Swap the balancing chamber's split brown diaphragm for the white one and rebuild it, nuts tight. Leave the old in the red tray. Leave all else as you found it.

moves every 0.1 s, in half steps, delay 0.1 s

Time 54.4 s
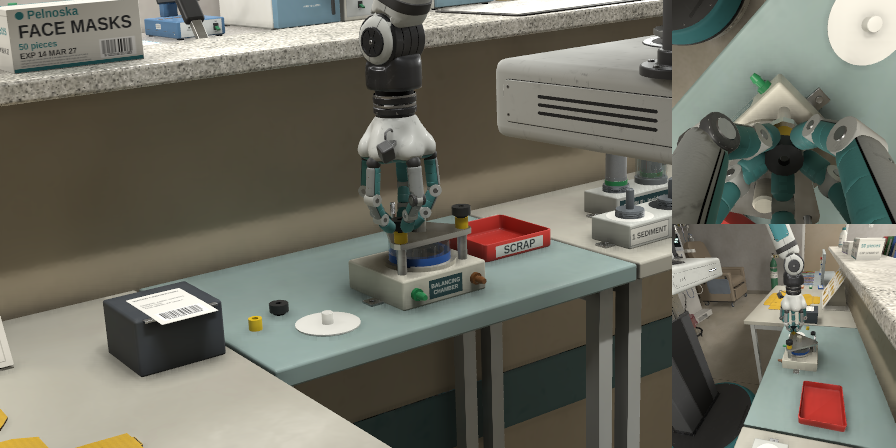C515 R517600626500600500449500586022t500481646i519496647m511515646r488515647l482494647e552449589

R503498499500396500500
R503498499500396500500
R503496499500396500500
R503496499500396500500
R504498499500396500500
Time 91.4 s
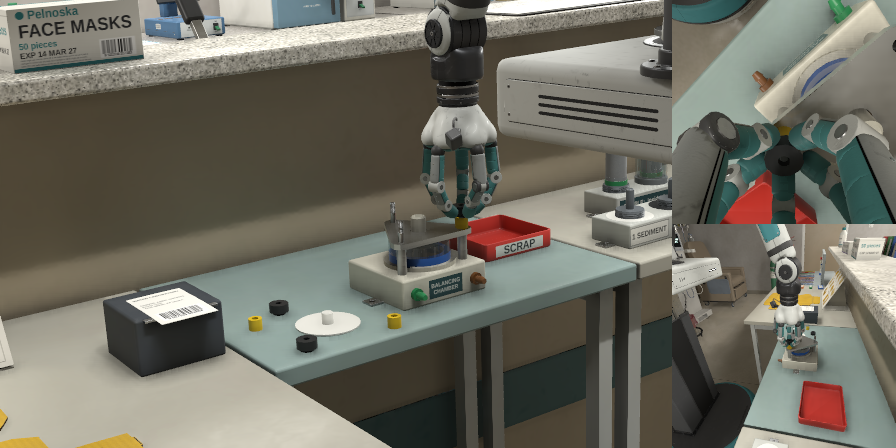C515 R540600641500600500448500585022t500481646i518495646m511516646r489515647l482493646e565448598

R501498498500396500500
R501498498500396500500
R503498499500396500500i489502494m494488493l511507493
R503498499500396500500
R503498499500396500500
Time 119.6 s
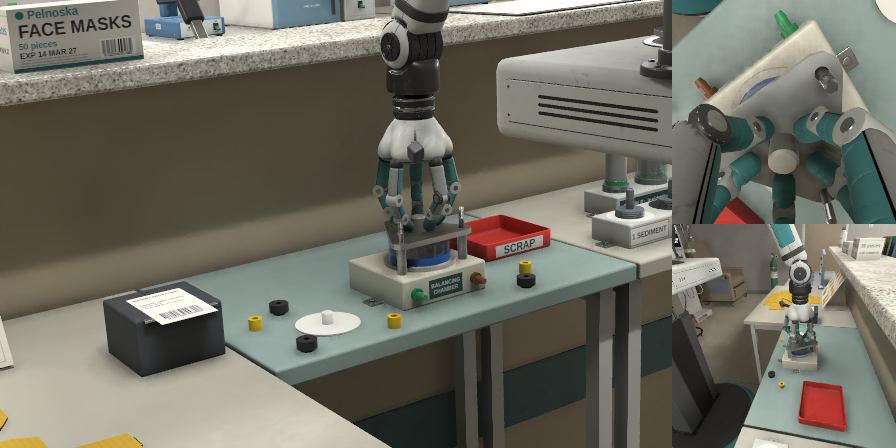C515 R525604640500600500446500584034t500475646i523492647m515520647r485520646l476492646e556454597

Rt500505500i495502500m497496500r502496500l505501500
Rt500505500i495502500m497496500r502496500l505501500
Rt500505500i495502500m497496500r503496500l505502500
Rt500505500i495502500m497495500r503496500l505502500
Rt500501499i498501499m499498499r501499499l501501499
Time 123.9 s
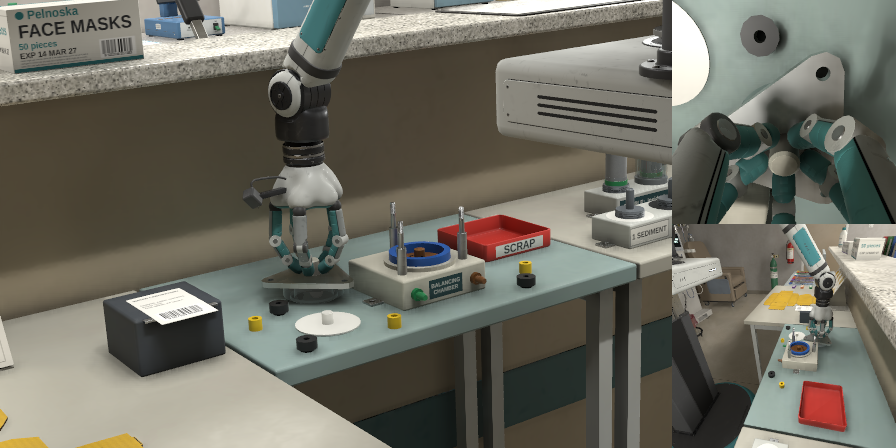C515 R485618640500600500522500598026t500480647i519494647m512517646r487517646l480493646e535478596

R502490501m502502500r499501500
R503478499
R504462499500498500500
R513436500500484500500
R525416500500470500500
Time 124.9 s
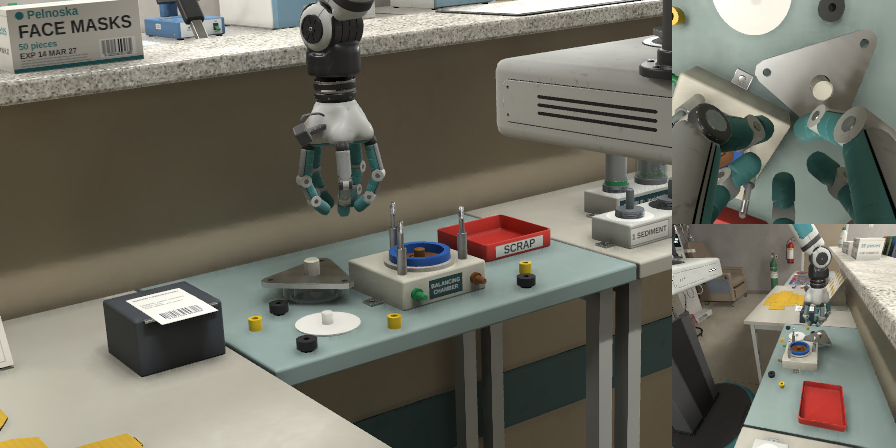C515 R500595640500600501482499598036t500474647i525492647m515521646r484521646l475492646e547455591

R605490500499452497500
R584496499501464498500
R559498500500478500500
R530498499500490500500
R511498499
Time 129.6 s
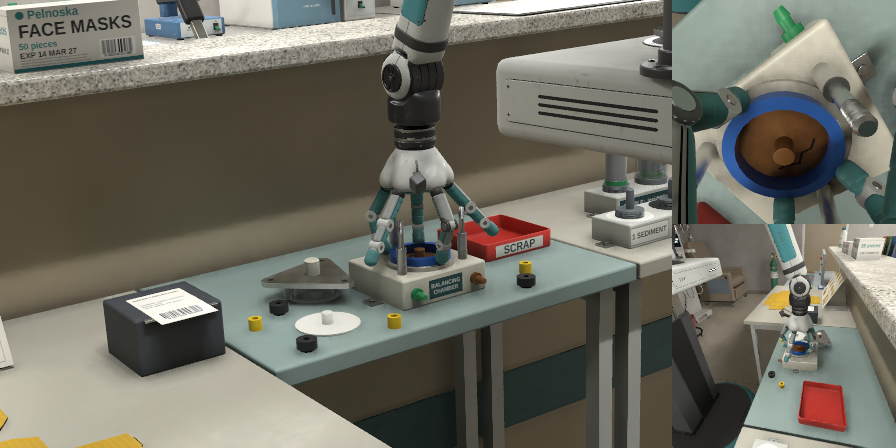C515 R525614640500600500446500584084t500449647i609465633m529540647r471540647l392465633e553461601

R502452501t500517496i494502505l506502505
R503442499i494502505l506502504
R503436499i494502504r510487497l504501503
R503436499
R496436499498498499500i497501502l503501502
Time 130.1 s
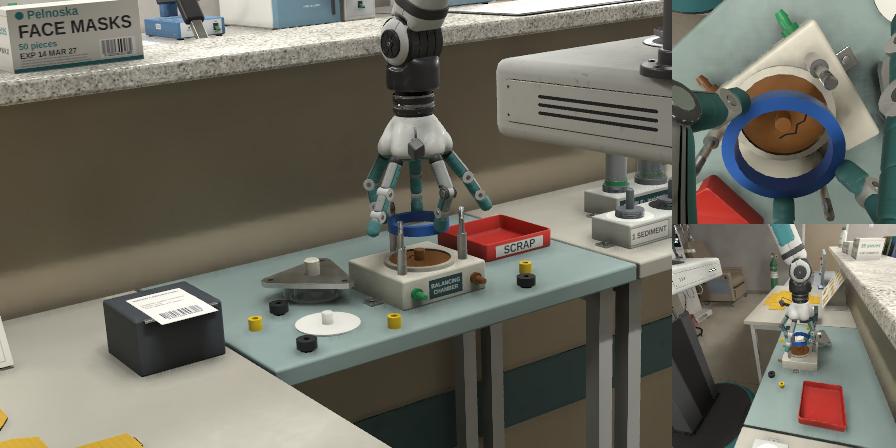C515 R525601640500600500446500584083t500450646i600467640m529540646r471540647l400467640e556453597

R485438500498494499500i495501503l501500501
R462448501500486500500
R430466501500478500500l501500500
R406486500500472500500i498501501l500501500
R398502499500468500500
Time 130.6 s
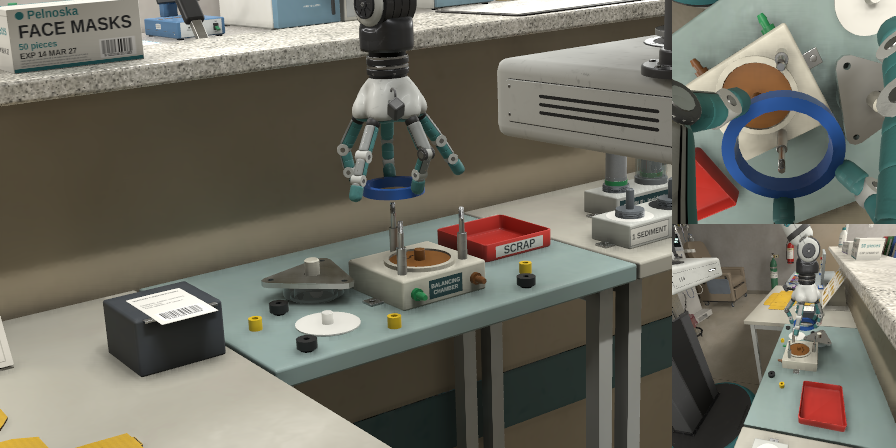C515 R513588640500600500436500577083t500450646i595469643m529540646r471540647l402468641e557447590

R399518500500466500500i498501501r511487496l503501502
R404534499500466500500
R421554498499468502500
R442572498501470503500i498501501l501500500
R466574500501478503500
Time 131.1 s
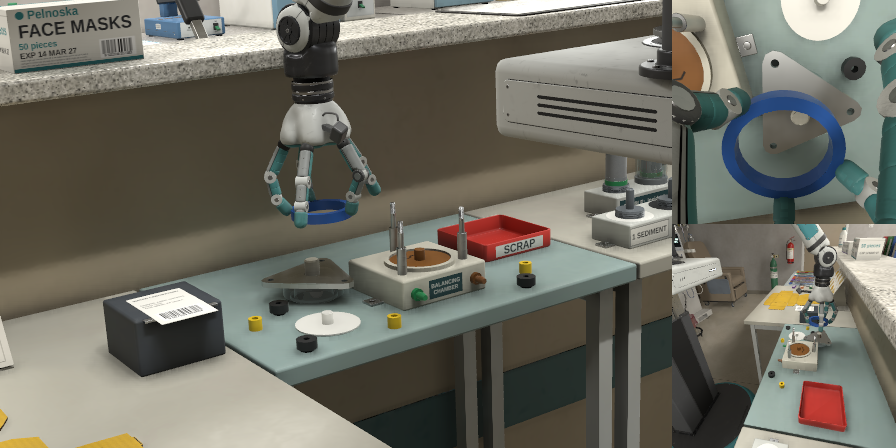C515 R488598640501600499416501554083t500450646i593470644m529540646r471540647l405469643e542460591

R487560500499486502500
R498536499499492502500i498501501l502501501
Rr511488496l504501502
R503500499
hold
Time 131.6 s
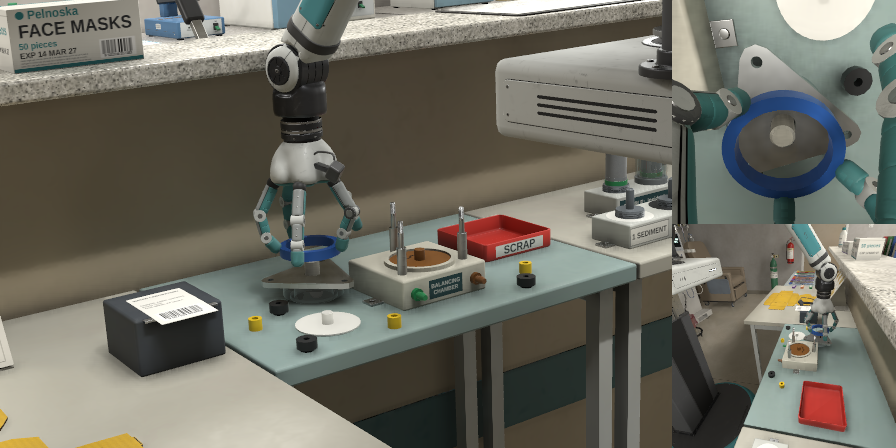C515 R485609640500600499411501545083t500450646i591471645m529540646r472540647l407470644e537471594

Ri499500500m489488496l502501501
hold
hold
R504496499
hold
R504498501
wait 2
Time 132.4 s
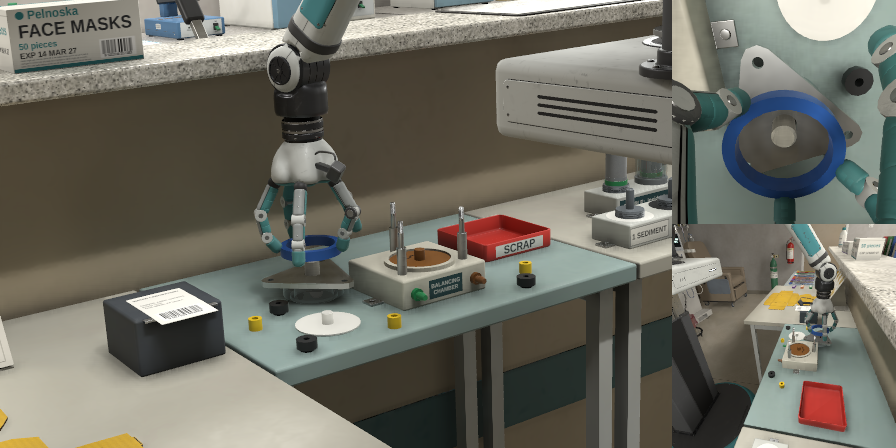C515 R485609640500600500411500545083t500450646i589471645m529540646r472540646l410471645e537471594

R502506501
R504514501
R504524501
R502530501502500501500
R503526499
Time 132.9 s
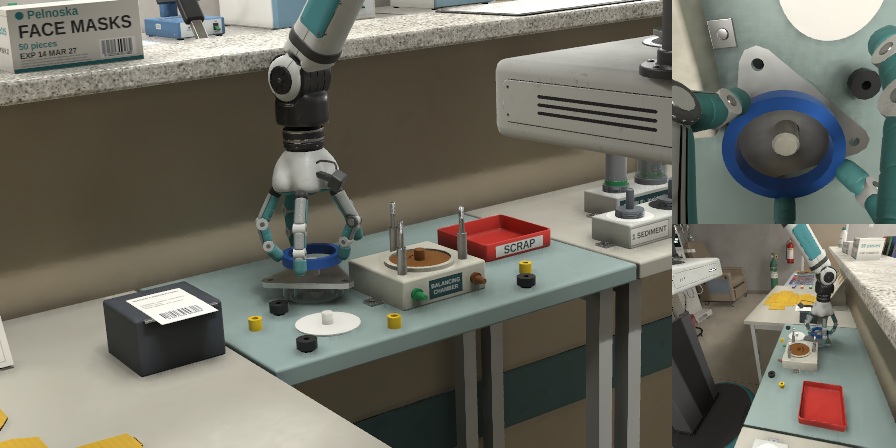C515 R485614640500600499411501545083t500450646i589471645m529540646r472540646l410471645e536474595

R503518499
R503508499
hold
R503498499
hold
Rt500513498m491491498r508491498l501500500
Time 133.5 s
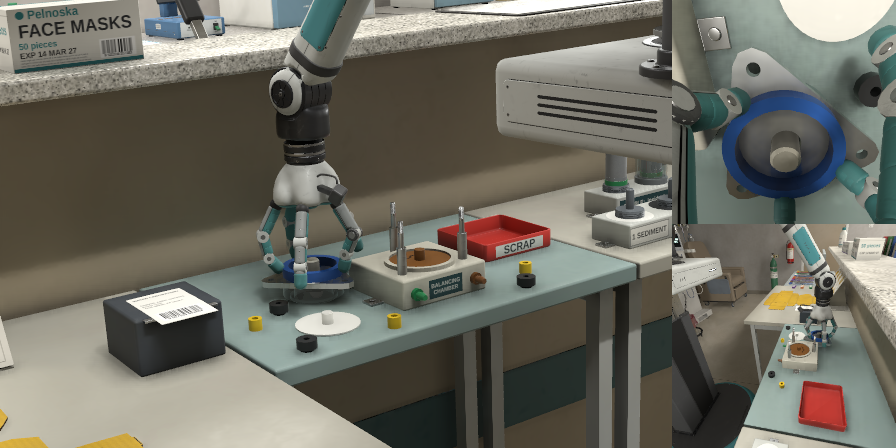C515 R485617640500600500411500545084t500450646i589471645m529540646r472540647l410471645e535477596

Rt500504499m497497499r503497499
R503498499500498500500t500499500m500501500r500501500l499500500
R503498499500500500500l499500500
Rm500501500r500501500
Rt500499500m500501500r500501500
Rt500497500m502502500r498502500
Rt500493500i508497496m504506500r495506500l493498496
Rt500493500i513496492m505507500r494507500l487496492
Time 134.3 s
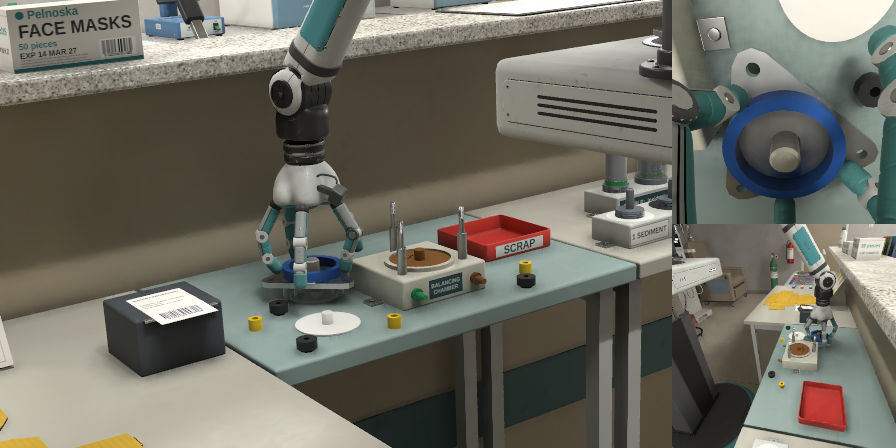C515 R485617640500600500411500545089t500447647i589471645m531542646r470542647l409471645e535477596

R502496501i515495490r496505500l487496492
R502492501t500498500i513496491m502503500l488496491
R503484499i510497493l489496491
R503476499i507498495
R503462499i505498496l494498495
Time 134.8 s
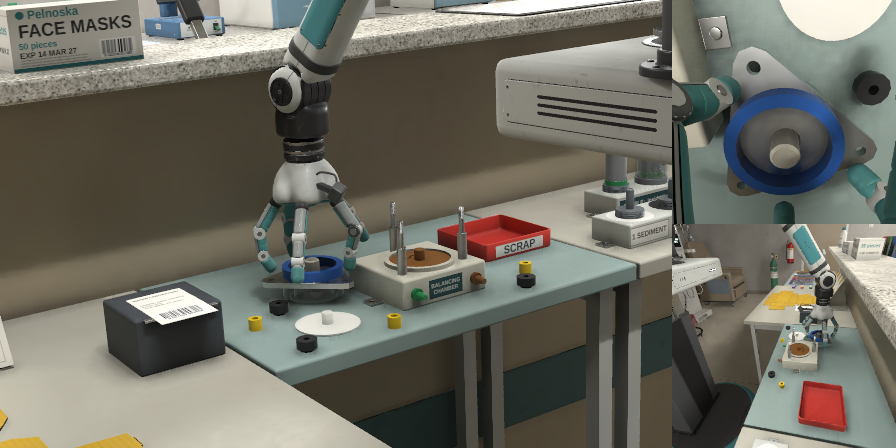C515 R485616640500600500411500545104t500440647i607465634m535548646r465548647l393466634e535476595

R502450501i503499497
R502452501
R503462499
R503478499i503499497
Ri502499498
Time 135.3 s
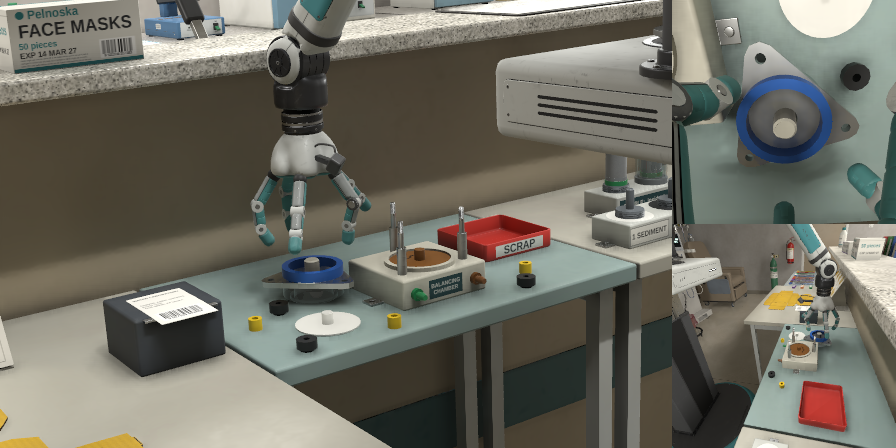C515 R485606640500600500411500545104t500440647i610464632m535548646r465548647l387464629e538469593

hold
Ri503499497
hold
Rt500495501i499500500m503504501r497504501l504501503
Rt500486502i490503507m508512502r491512502l512504509
Rt500480502i481506513m514519501r486519501l521507514
Rt500476499i479507512m514520499r485520499l522507514
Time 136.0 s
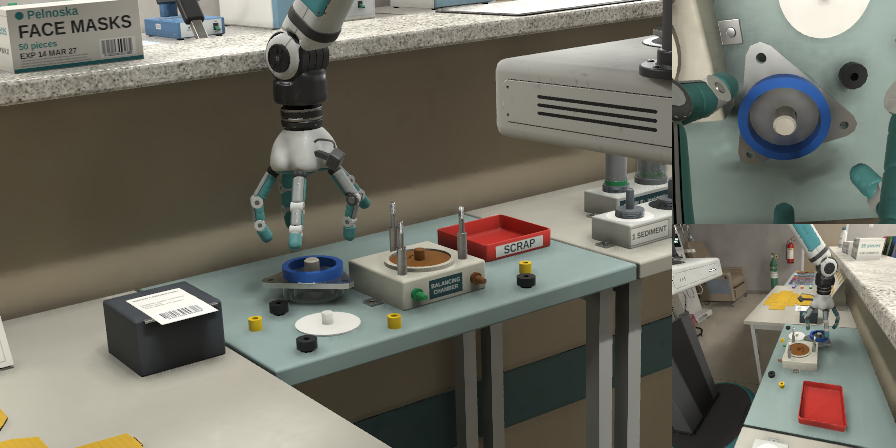C515 R485605640500600500411500545114t500435648i607465635m538552648r462552648l392465633e538468593

Rt500485499m510514498r490514498l517505510
Rt500490498
Rl504501502
hold
R502496501t500504500i499501500m499499500r501499500l502501500
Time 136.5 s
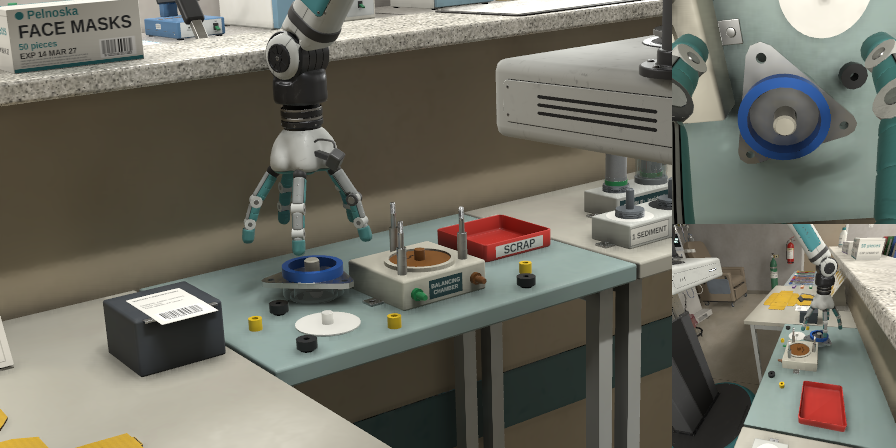C515 R485605640500600500411500545158t500411647i585472647m552572647r448572647l414472647e538468593

R502492501500502500500t500509500i495502500m497496500r503496500l505502500
R504488499t500511500i492503500m495493500r505494500l508503500
R506482500499504502500t500510500i490503500m494492500r506492500l510503500
R506478500499506502500t500508500i490503500m494491500r506492500l510503500
R511474499500508500500t500506500i490503500m494491500r506491500l510503500
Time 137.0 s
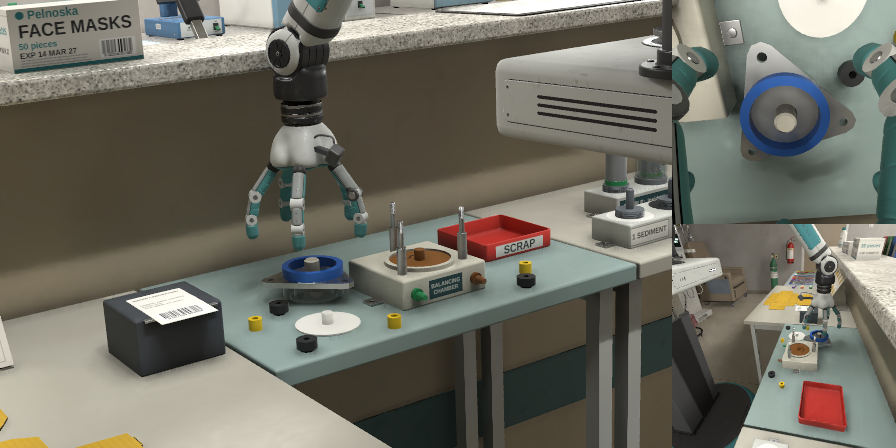C515 R486603640500600500412500547145t500421647i577475647m547566647r452566647l422475647e539467593

R517470499500508500500i490503499m494491499r506492499l510503499
R525468500500510500500t500504500i490503500m494491500r506492500l510503500
R534470500500514500500t500505500i490503500m493491500r506492500l510503500
R540476500500516500500t500507500i489504500m493491500r506491500l510503500
R542480499500514500500t500508500i489504500m493491500r506491500l511504500
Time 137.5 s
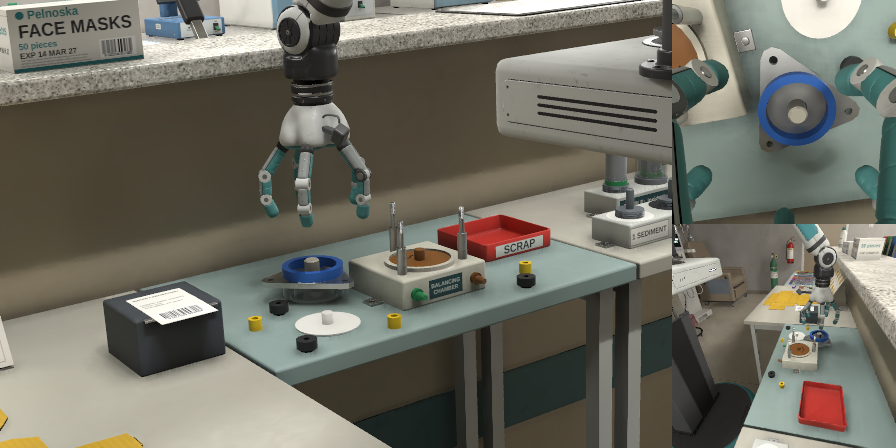C515 R490596640500600500416500555119t500430647i563479647m538553647r461554647l437479647e543460591

R545484497500514500500t500508500i489504500m493491500r506491500l511504500
R547486498500516500500t500508500i489503500m493490500r507491500l511504500
R546490500500518500500t500508500i489503500m493490500r507490500l511504500
R546492500500516500500t500508500i489504500m493490500r507490500l511504500
R546496500498516499500t500509500i489504500m493490500r507490500l511504500
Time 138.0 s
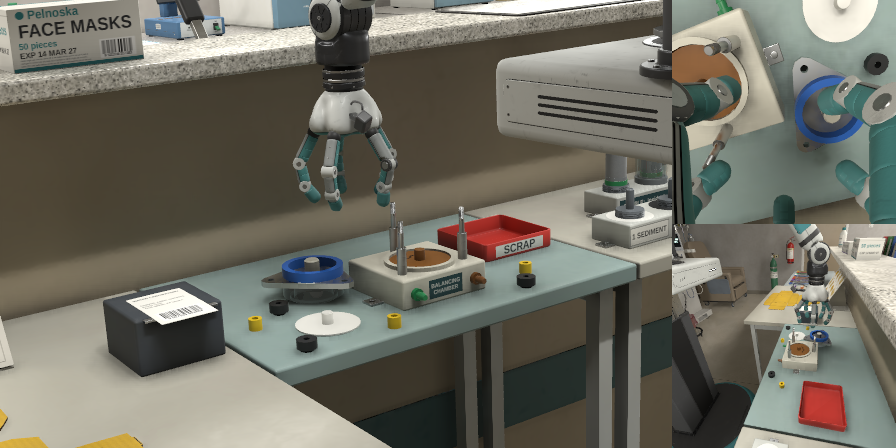C515 R502592640500600500425499566089t500442647i547485647m528539647r471541647l453485647e549453591

R547496498500516500500t500510500i488504500m493490500r507490500l512504500
R546498500500516500500t500511500i488504500m493490500r507490500l512503500
R549498499500516500500t500512500i488504500m493490500r507490500l512503500
R546500500500514500500t500512500i488504500m493490500r507490500l512503500
R546500500500514500500t500512500i494502500m496495500r504495500l506502500
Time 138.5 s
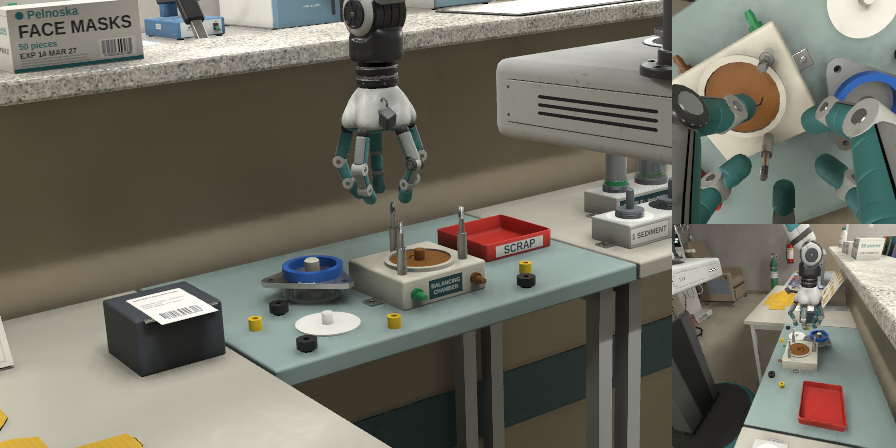C515 R513592640499600500436500577055t500457647i530490647m518525647r481526647l469490647e555449591

R542504499501512498500t500511499i494502499m497496499r504495499l506502499
R536506499501510498500t500511499r503496499
R528508498500508500500t500506500
R521510498500506500500t500505500m499499500l502501500
R515510500500504500500m500500501r501500500l500501500
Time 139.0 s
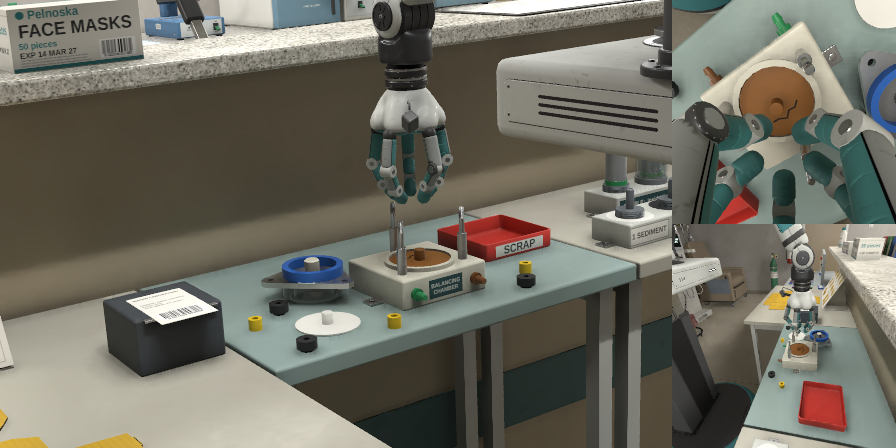C515 R523593640500600500444500583032t500474646i522493646m514519646r487518646l478492647e558447593

R508508501t500504499i494502498m496495498r504495498l506502498
R504504499t500501500i499500500m500499500r500500501l501500500
Rt500502499i497501499m498497498r501498499l503501499
Rt500501500i502499501m501502501r498502501l498499501
Ri502499501
R503500499
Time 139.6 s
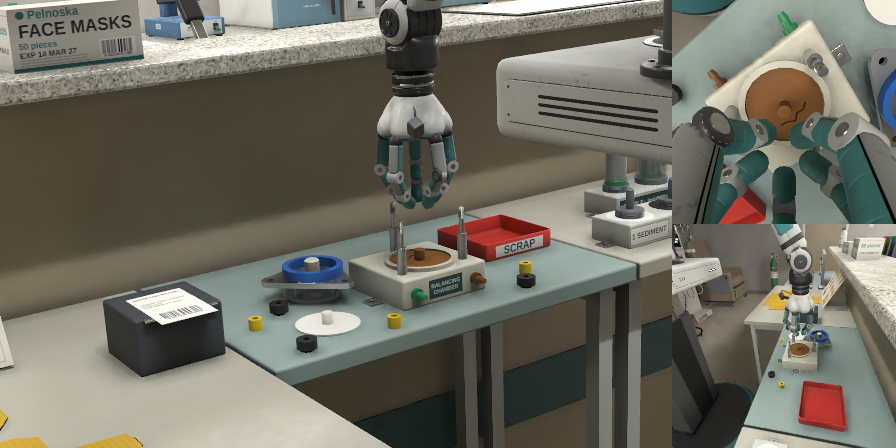C515 R525595640500600500446500584026t500478646i519494646m512516646r488517646l481494646e559448594

R503514499
R502530501
R502546501
R502556501
R503558497
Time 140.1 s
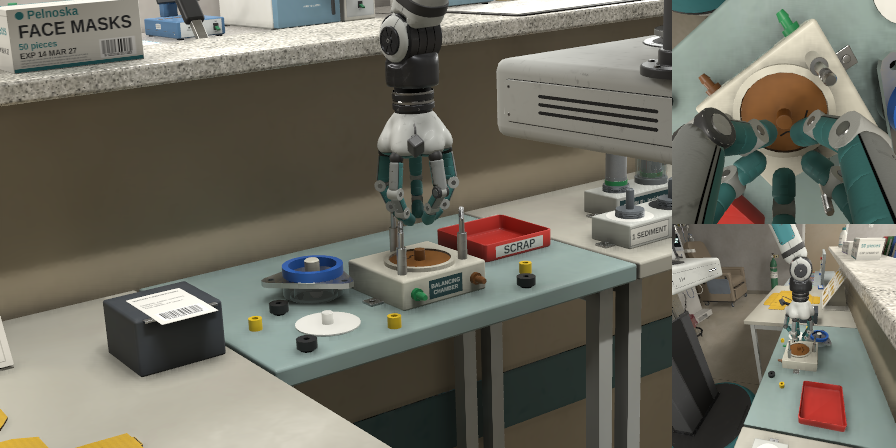C515 R525603640500600500446500584028t500478646i520493646m513518647r487518647l479493647e557452596

R503552499
R503540499
R503528499
R502514501
hold
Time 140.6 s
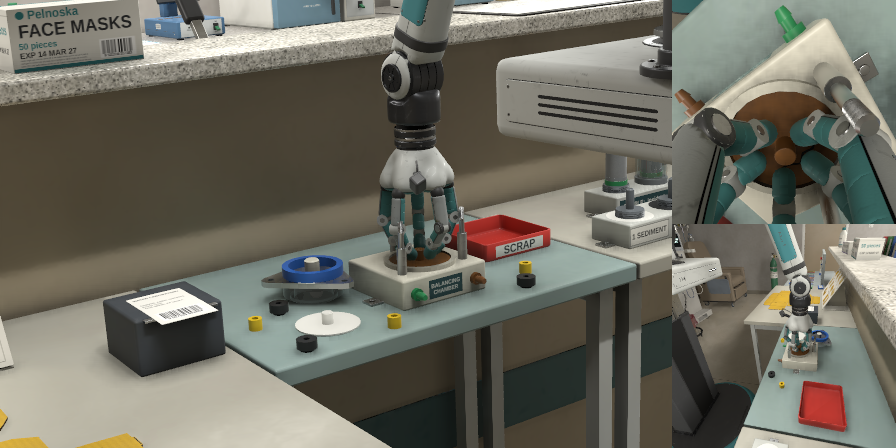C515 R525614640500600500446500584028t500478646i520493646m513518647r487518647l479493647e553461601

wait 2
R503498499t500503500i497501500m498497500r502497500l503501500
Rt500504500i496502500m497496500r503496500l505502500
Rt500504500i495502500m497496500
Rt500504501i495502500m497495500r503496500l505502500
R503498499500502500500t500504501i495501500m497495500r503496500l505502500
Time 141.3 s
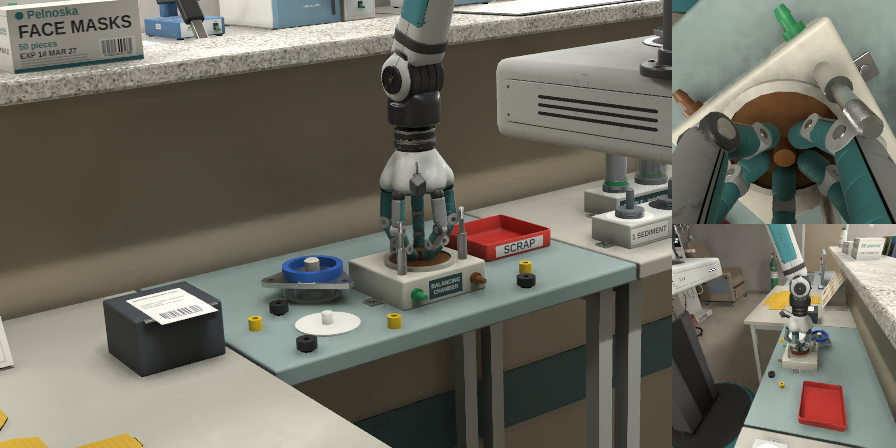C515 R525615640500600500446500584021t500482646i517495647m510515647r489515647l483494647e553462602

Rt500505500i495502500m497495500r503496500l505502500
Rt500506500i495502500m496495500r503496500l505502500
Rt500502499i497501499m498497499r501498499l503501499
Rt500505497i493502495m495493495r504494496l508502495
R502498501t500508494i489503492m493490491r507490492l512504492
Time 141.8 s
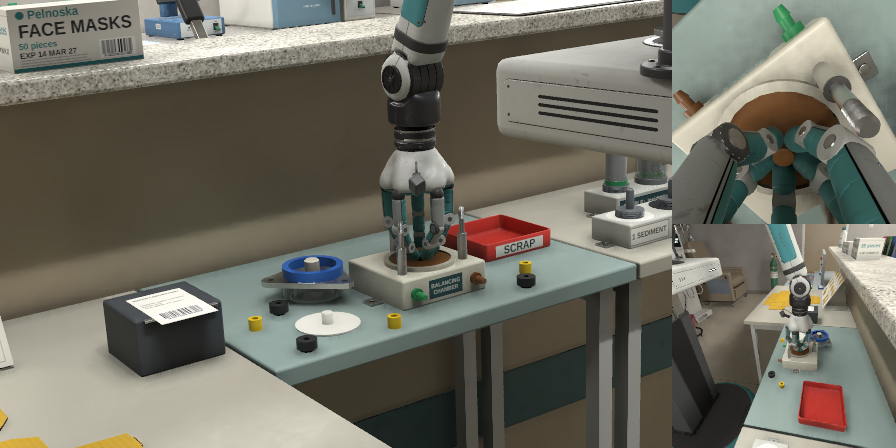C515 R525615640500600500446500584013t500486648i514496648m508511648r491512648l486496648e553462602

R502480501t500509494i487504492m492488491r508489492l514504491
R503458499t500509495m492489492
R503438499i488504493r507491493l513504492
R503428499
R502426501
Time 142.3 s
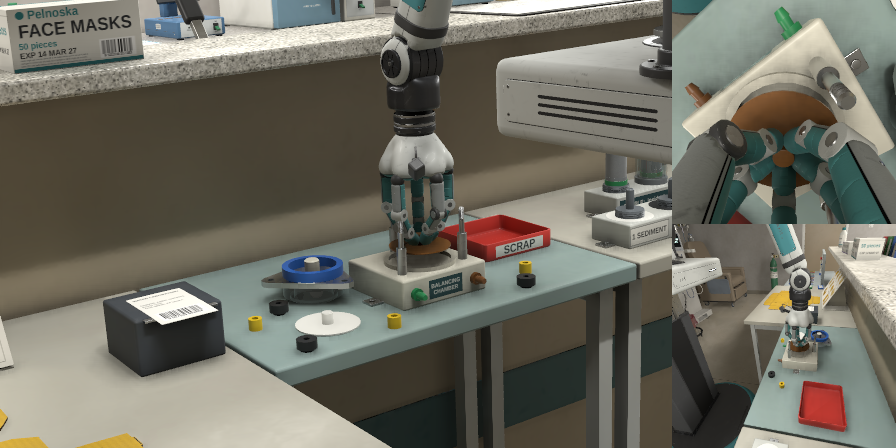C515 R525608640500600500446500584011t500486646i513496646m508510647r492510646l487496647e555456599

R506430502
R515446517500502500500
R526462538499506502500
R543478562497512501500
R559488579500516500500
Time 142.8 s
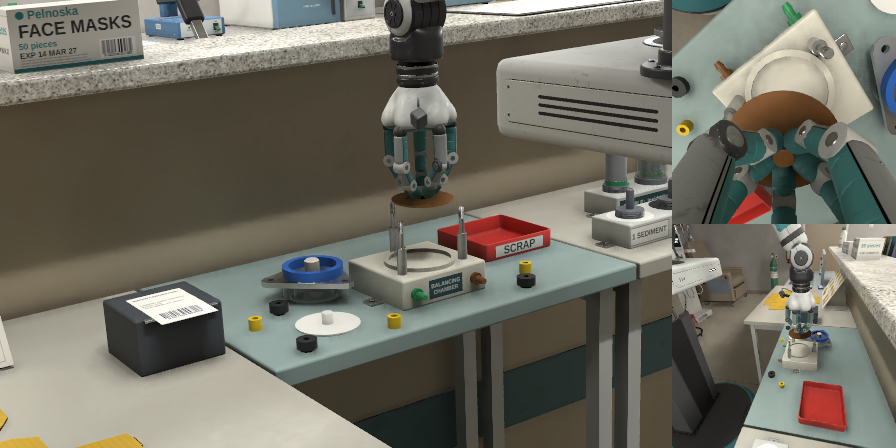C515 R527592644500600500448500585011t500486646i513496646m508510647r492511646l487496647e561447594

R567496588501518498500
R568498591500518500500
R568502591500518500500
R566504590502520501500
R563514587503520499500
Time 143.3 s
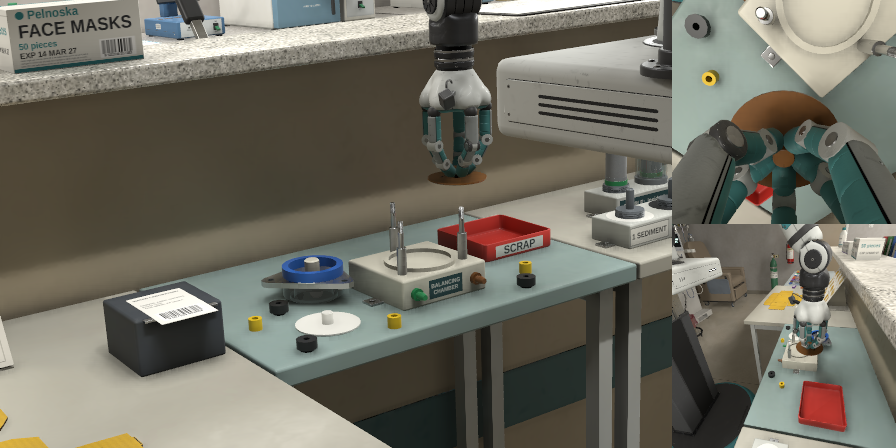C515 R544591667500600499462501593011t500486646i513496646m508510647r492511646l487496647e570452604

R561526584501518498500
R554548574500516500500
R542562559502516501500
R525562533502512501500
R513548512503506499500
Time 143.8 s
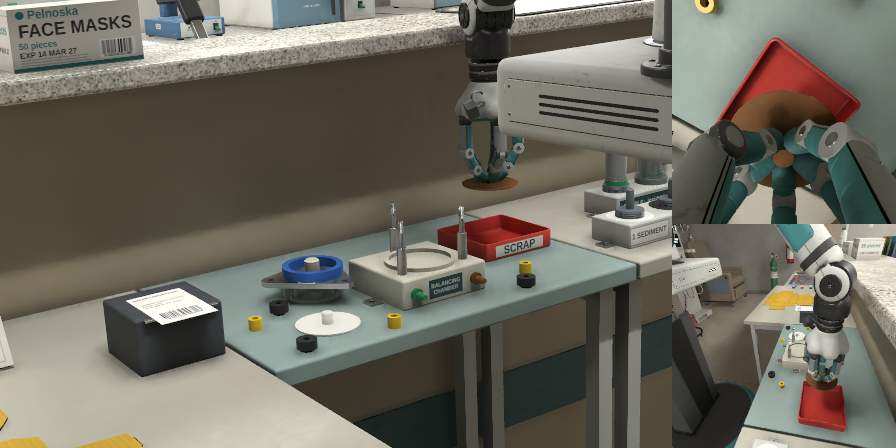C515 R558601688500600499478501598011t500486646i513496646m508510647r492511646l487496647e577468617

R504526501
hold
hold
hold
hold
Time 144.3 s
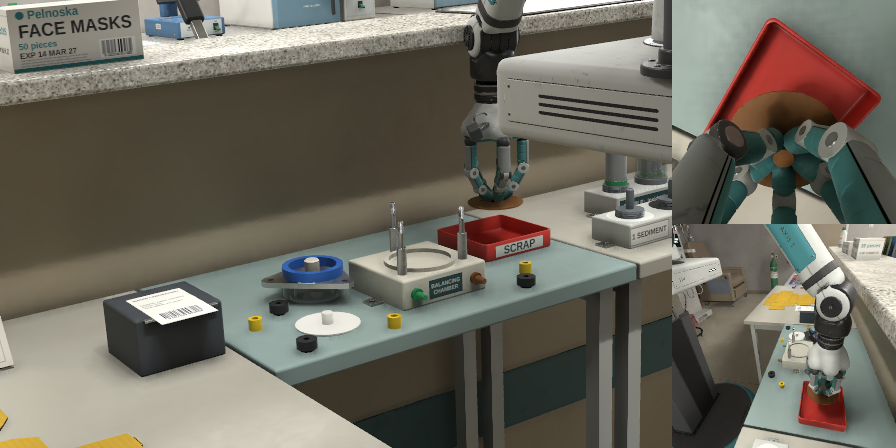C515 R560608690500600500481500598011t500486646i513496646m508510647r492511646l487496647e577473620

hold
R499498497
hold
R499498497
Rr506491495
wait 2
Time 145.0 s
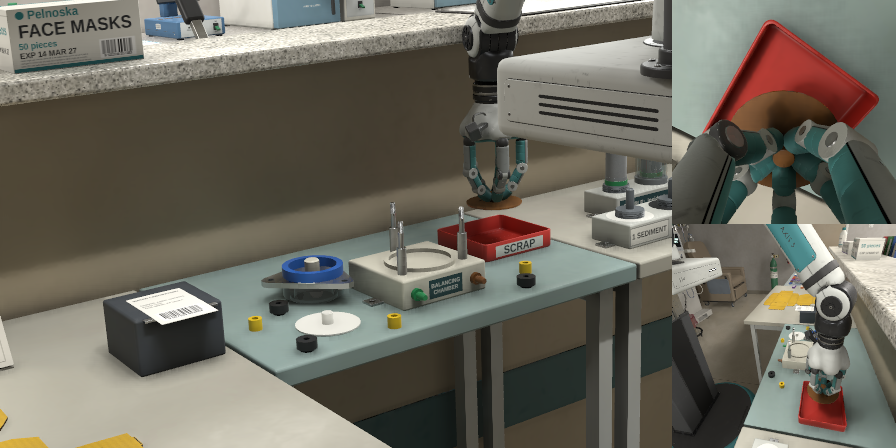C515 R559608690500600500481500598011t500486646i513496646m508510647r492511646l487496647e577473619

R501508498499502502500
R501522498
R503542499500500500500
R503556499
R501558498
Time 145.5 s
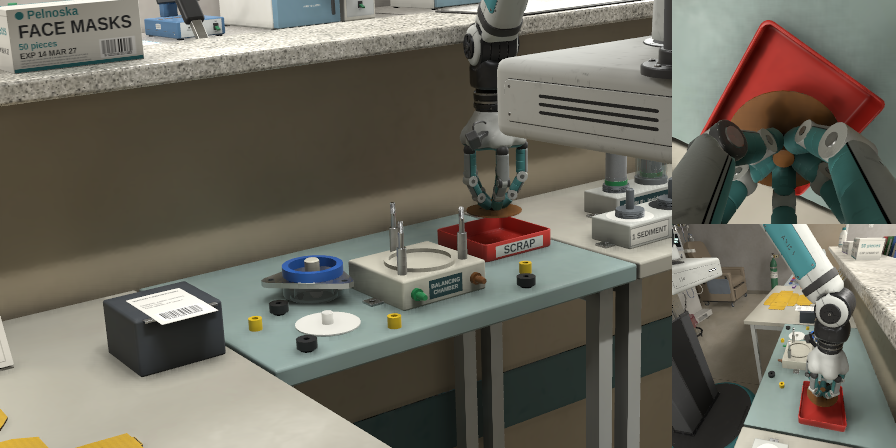C515 R559613690500600500481500598011t500486646i513496646m508510647r492511647l487496647e577477621

R501548498
R501536498
R501522498
R501510498
hold
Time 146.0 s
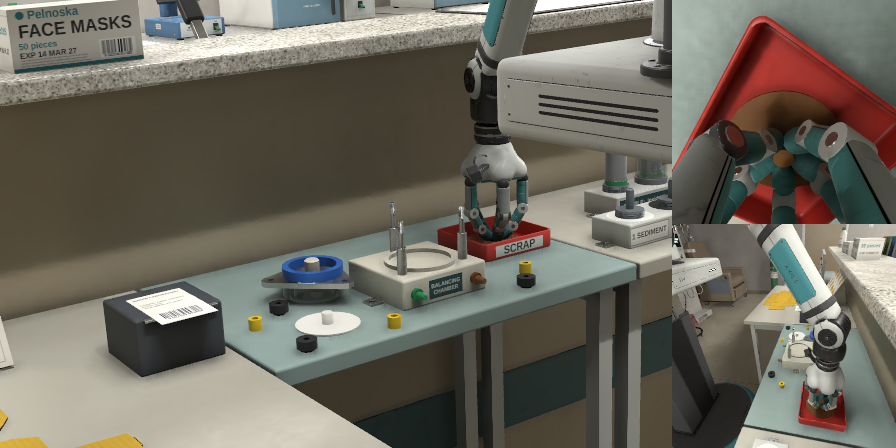C515 R559625690500600500481500598011t500486646i513496646m508510647r492511647l487496647e576486624

hold
Rt500506497i491503495m494492495r505493496l510503495
R501498498500498500500t500502499i497501498m498497498r502497498l503501498
Rt500499500i501500500m500501500r500501500l499500500
R501498498500502500500
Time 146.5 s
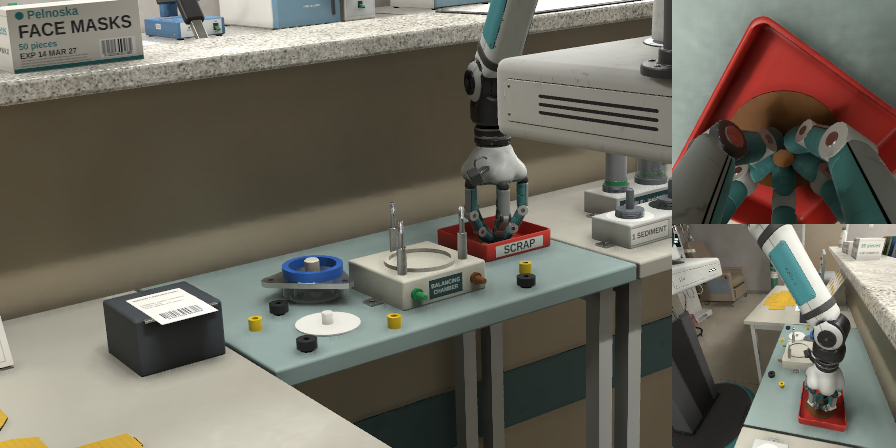C515 R559625690500600500480500598012t500486647i514495647m508511647r492511647l487496647e576487624

Rt500499500i501500500m500501500r499501500
Rm501500500l499500500
Rt500497499i503499499m502502499r498502499l497499499
Rt500494499i506498499m505506499r496506499l493497499
R503496499t500494500i506498500m504506500r496505500
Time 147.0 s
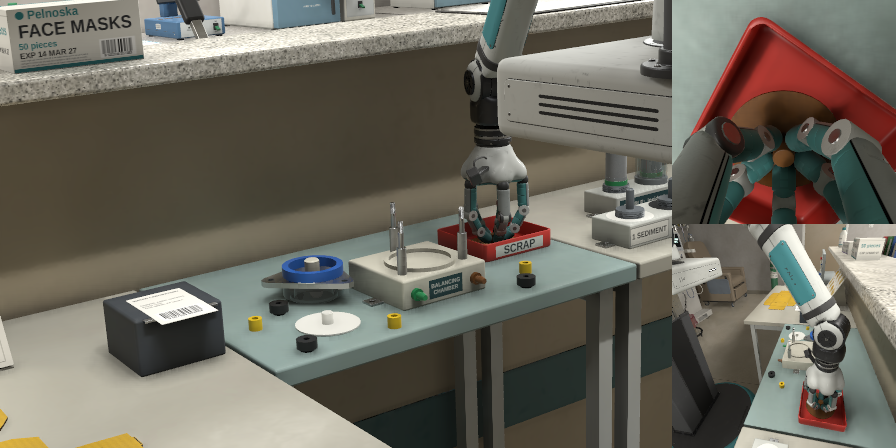C515 R559625690500600500482500598017t500483646i516495646m510513647r491513646l484495646e576487624

R503492499l495498500
R501480498
R501464498
R497438495500496500500
R493416489500492500500
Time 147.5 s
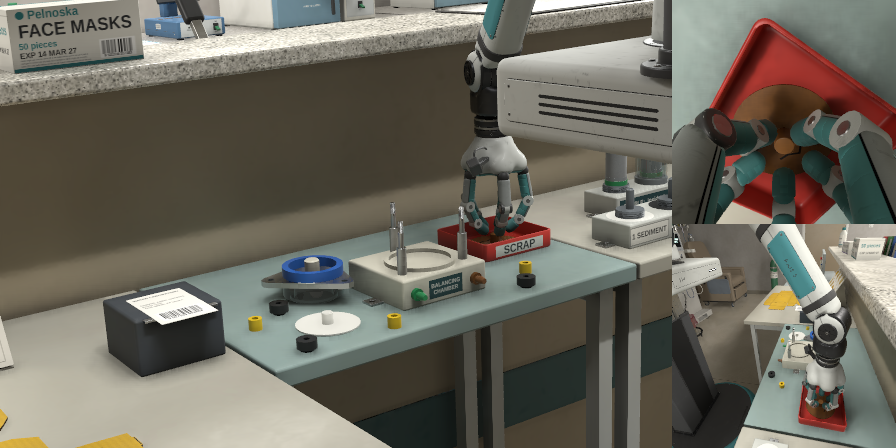C515 R559620690500600500481500598028t500478647i521493646m513518647r487517646l479493646e576483623

R479408474500488500500
R465414458500484500500
R452430441500482500500
R441448429498482499500
R434466423498482499500
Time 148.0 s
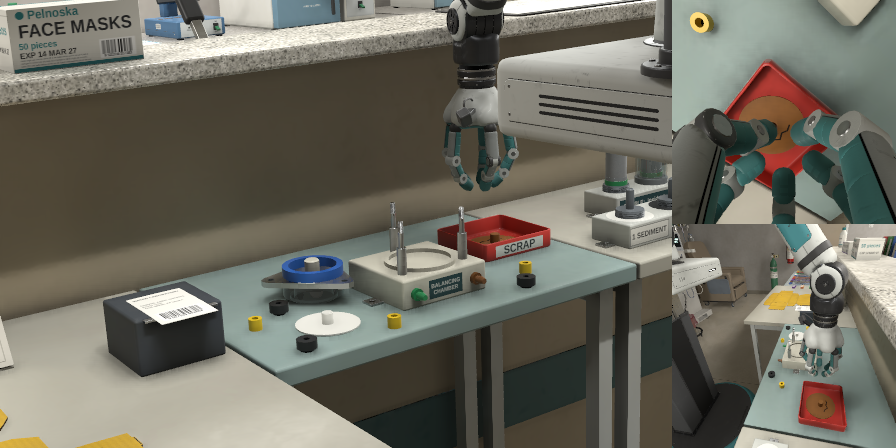C515 R551599680500600501468499595028t500478647i521493646m513518647r487517647l479493646e574464614

R433478420500480500500
R432488418499478502500
R432494418497478501500
R432498418498478499500
R432498418500478500500
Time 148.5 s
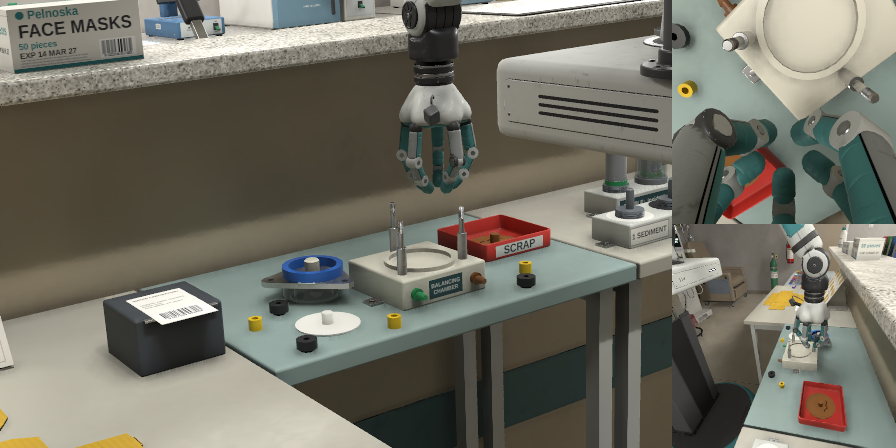C515 R532595658500600500451500587028t500478647i521493646m513518647r487517647l479493646e564454603

R432498418499480502500
R432498418499480502500
R431498420500478500500
R432498418498478499500
R432498418497480501500
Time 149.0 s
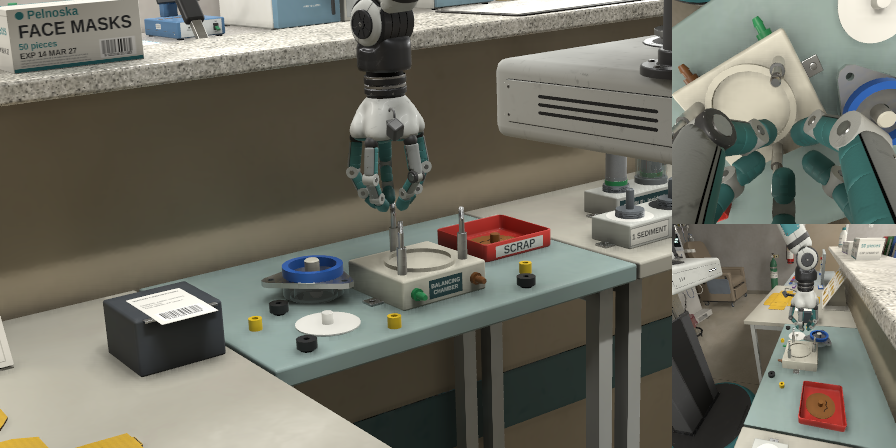C515 R513595636500600501434500576028t500478647i521493646m513518647r487517647l479493646e554450592

R434502418499480502500
R435510421499480502500
R436522423499482502500
R441540433499484502500
R454556446500484500500
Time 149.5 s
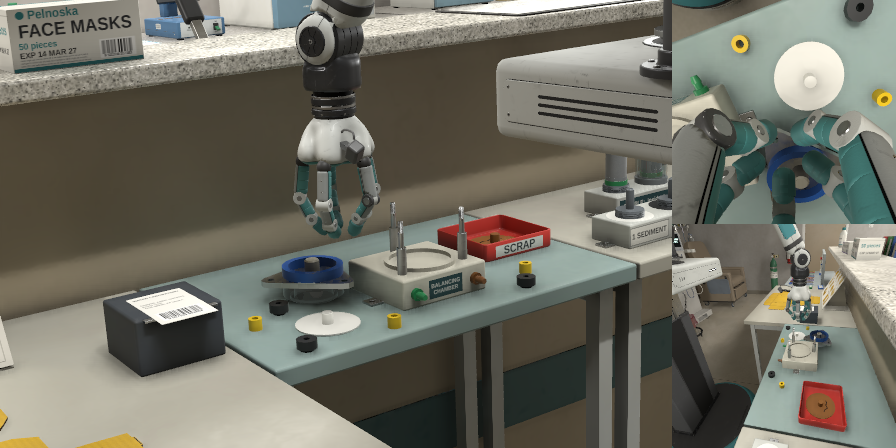C515 R495599615500600500422500563028t500478647i521493646m513518647r487517647l479493646e543451582

R473556466500488500500
R490544484499494502500
R501524496
R503506499499498502500
hold
